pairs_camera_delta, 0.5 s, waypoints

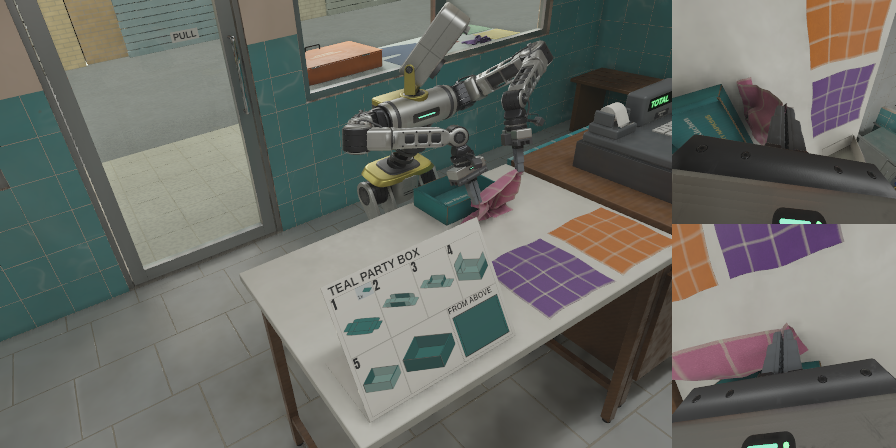R 428 -74 1475, 37 88 30, -83 46 -30, 2. L 575 -176 1517, 15 97 20, 5 19 -98, 2. Base. Camera 1732, -10 -84 -54

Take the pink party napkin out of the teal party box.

R: position x=+34 y=+67 z=-12 rotation rx=-0.2 ry=+0.1 rz=-0.1 grip=-1 | L: position x=+33 y=+67 z=-13 rotation rx=+0.3 ry=+3.4 rz=+0.5 grip=-1 | base forward=+0 left=+0 turn_left=+0.0
